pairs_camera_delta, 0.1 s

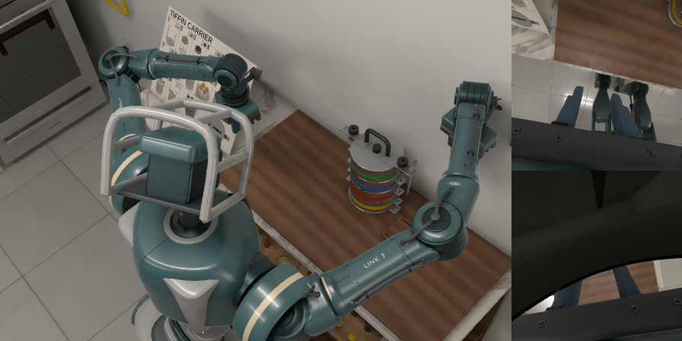R 472 -31 1334, 20 54 82, 60 59 -54, 42. L -33 -94 1474, 11 61 78, 67 54 -52, 40. Base. Camera 1378, -10 -61 -78

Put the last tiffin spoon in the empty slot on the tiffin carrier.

R: position x=+11 y=+24 z=+26 rotation rx=-0.6 ry=-2.8 rz=-3.7 | L: position x=+0 y=+0 z=+0 | base forward=+0 left=+0 turn_left=+0.0
